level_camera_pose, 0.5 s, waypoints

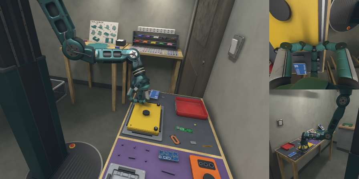R 46 434 659, -2 100 -1, -71 -1 71, 11, tips 0 -14 135, 12 7 136, -11 7 136. Base. Camera 1305, 3 48 88, 100 -6 0
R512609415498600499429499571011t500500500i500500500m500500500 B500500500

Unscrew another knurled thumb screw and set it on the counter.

R512607415500600499402500518000t500508495i488493490m511493491
